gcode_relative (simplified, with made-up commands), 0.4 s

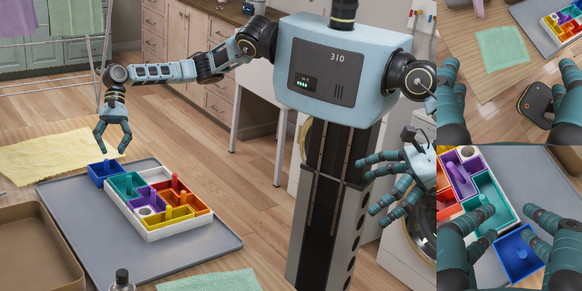R 388 -488 992, 51 45 -74, 66 -75 0, 31, tips 19 -24 131, 19 24 131, -19 23 131, -19 -23 131. L 452 289 1207, 34 -66 -67, -80 -58 16, 112, tips 19 66 131, 19 -66 131, -19 -66 131, -19 66 131. Base. Camera 1326 548 1719, -73 -52 -45, -60 79 6

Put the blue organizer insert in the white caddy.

T1 G91 G1 X-4.7 Y-27.2 Z-8.9 A0.2 B0.1 C-13.8 S30.9
